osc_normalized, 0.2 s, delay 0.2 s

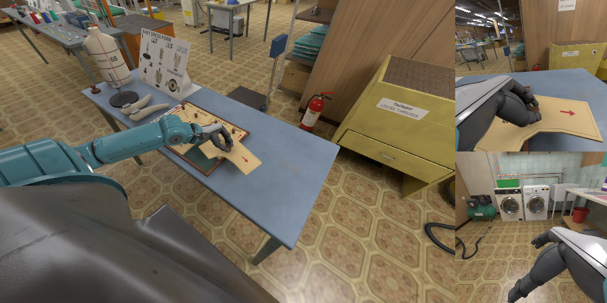R 294 -311 89, 64 -18 -75, -33 -94 -6, 96, tips 15 -12 123, 21 106 124, 4 106 125. L 452 296 97, 22 -56 -80, -95 -32 -4, 10, tips 15 -34 125, 22 -60 127, 4 -58 125. Base. Head 38 50. Camera 126 47 565, 50 39 -77, 61 -79 0

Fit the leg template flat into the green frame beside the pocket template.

[0.000, 0.000, 0.000, 0.000, 0.000, 0.000, -1.00, 0.000, 0.000, 0.000, 0.000, 0.000, 0.000, 0.000, 0.000, 0.000, -0.002, 0.084, -0.003, 0.005, 0.007, 0.363, 1.00, 0.007, 0.004, -0.001, 0.000, 0.000, 0.000, 0.000, 0.000, 0.000, 0.000, 0.000, 0.000, 0.000, 0.000]
